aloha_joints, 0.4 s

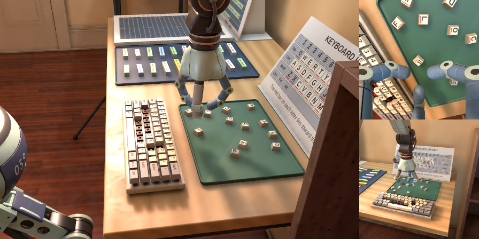R joints -3 23 110 -1 37 51, 437 21 65, 0 0 -100, 68 -74 0, 29, tips 0 -23 133, 19 11 132, -19 11 132. Torso joints 211. Base. Camera 325 -637 480, 8 83 -55, 100 -9 1
[-0.047, 0.396, 1.918, -0.014, 0.653, 0.886, 0.20, 0.000, -0.023, 0.133, 0.019, 0.011, 0.132, -0.019, 0.011, 0.132, 0.211, 0.000, 0.000, 0.000]

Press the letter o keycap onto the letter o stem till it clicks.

[-0.116, 0.580, 1.651, -0.030, 0.736, 0.451, 0.21, 0.000, -0.023, 0.133, 0.020, 0.011, 0.132, -0.020, 0.011, 0.132, 0.211, 0.000, 0.000, 0.000]
